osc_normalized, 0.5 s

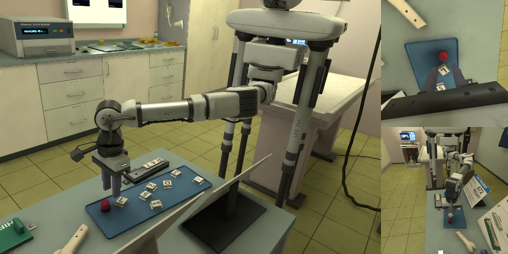R 870 -199 65, 1 -1 -100, -18 -98 1, 35. Camera 1306 279 552, -80 -44 -41, -52 85 8

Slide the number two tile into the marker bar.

[-0.644, 0.179, -0.012, 0.005, 0.006, 0.300, 0.37]
